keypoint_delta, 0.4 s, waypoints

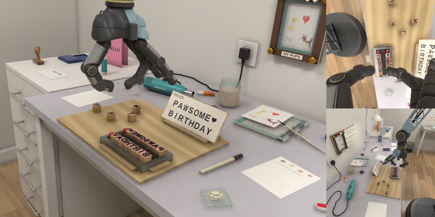R -86 245 704, 0 100 0, 84 0 55, 27, tips 0 -26 158, 30 125 157, 0 24 160, -30 124 157. Base. Camera 399, 2 38 92, 100 -5 0

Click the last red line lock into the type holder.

R496506485496501497503501502t500501500i500500500m500500500r500500500 B500500500
